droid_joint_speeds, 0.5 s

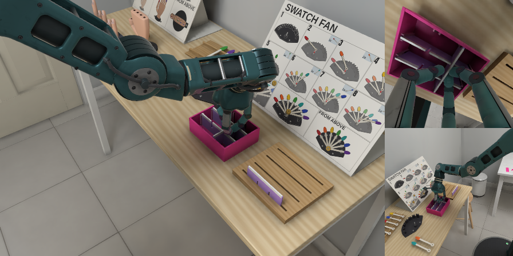R joints 28 36 45 41 -91 74, 531 -149 835, 2 3 -100, -26 -96 -3, 8, tips 0 -19 151, 8 4 153, -8 5 154. Torso joints 758. Base. Camera -47 -508 1474, 55 47 -69, 62 -78 -4

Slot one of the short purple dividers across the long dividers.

[0.00, 0.00, 0.01, 0.00, 0.00, 0.00, 0.97, 0.000, 0.008, 0.002, -0.006, -0.004, -0.004, 0.012, -0.006, -0.005, 0.000, 0.000, 0.000, 0.000]
